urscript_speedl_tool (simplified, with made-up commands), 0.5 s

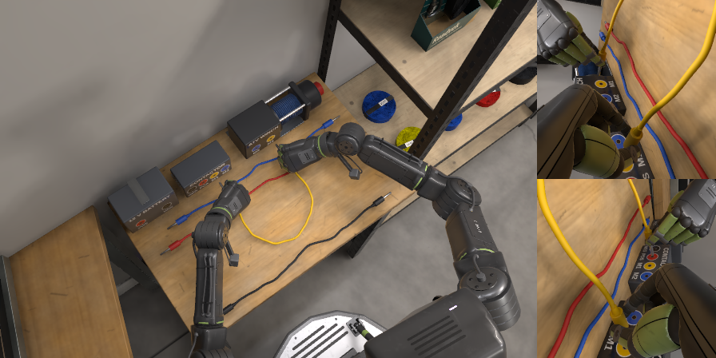R 54 1353 574, -40 77 50, -79 -1 -62, 3, tips 17 34 124, 16 59 126, 6 45 62, -10 43 56, -22 42 50. L -101 1354 461, -36 77 53, -83 0 -56, 2, tips 15 -36 124, 16 -61 125, 7 -45 63, -10 -42 56, -22 -42 51. Base. Camera 1408, 1 94 35, 100 -1 0

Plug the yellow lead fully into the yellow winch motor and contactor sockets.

right: speedl(in_tool([0.006, 0.001, 0.018, 0.00, 0.00, 0.00]), a=5)
right: rq_move(255)
right: set_thumb([-0.002, -0.008, 0.005])
right: set_index([-0.002, 0.008, 0.005])
right: set_middle([0.000, 0.000, 0.000])
right: set_ring([0.000, 0.000, 0.000])
right: set_little([0.000, 0.000, 0.000])
left: speedl(in_tool([0.006, -0.003, 0.017, 0.00, 0.00, 0.01]), a=5)
left: rq_move(255)
left: set_thumb([0.000, 0.000, 0.000])
left: set_index([0.000, 0.000, 0.000])
left: set_middle([0.000, 0.000, 0.000])
left: set_ring([0.000, 0.000, 0.000])
left: set_little([0.000, 0.000, 0.000])
set_base([0.000, 0.000, 0.000])
